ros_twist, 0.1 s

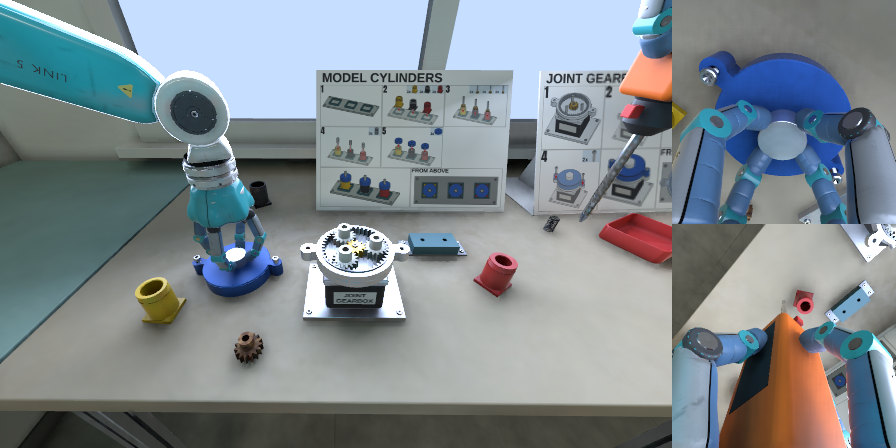R 374 -243 1164, 0 0 -100, 100 0 0, 35, tips 0 -24 122, 23 0 122, 0 24 122, -25 0 122. L 466 159 889, -1 1 -100, 100 -1 -1, 28, tips 0 20 123, 21 0 123, 0 -22 123, -20 0 123. Base. Head 0 35. Camera 165 0 1160, 82 0 -58, 0 -100 0

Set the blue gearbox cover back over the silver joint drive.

right_twist: {linear: {x: 0.000, y: 0.000, z: 0.000}, angular: {x: 0.00, y: 0.00, z: 0.00}}
right_gripper: {position: 0.020}
right_thumb: {thumb_x: 0.000, thumb_y: 0.000, thumb_z: 0.000}
right_index: {index_x: 0.000, index_y: 0.000, index_z: 0.000}
right_middle: {middle_x: 0.000, middle_y: 0.000, middle_z: 0.000}
right_ring: {ring_x: 0.000, ring_y: -0.010, ring_z: 0.000}
left_twist: {linear: {x: 0.000, y: -0.001, z: 0.027}, angular: {x: 0.00, y: 0.00, z: 0.00}}
left_gripper: {position: 0.013}
left_thumb: {thumb_x: 0.000, thumb_y: 0.000, thumb_z: 0.000}
left_index: {index_x: 0.000, index_y: 0.000, index_z: 0.000}
left_middle: {middle_x: 0.000, middle_y: 0.000, middle_z: 0.000}
left_ring: {ring_x: 0.000, ring_y: 0.000, ring_z: 0.000}
cmd_vel: {linear: {x: 0.000, y: 0.000}, angular: {z: 0.00}}
head: {pan: 0.00, tilt: 0.00}
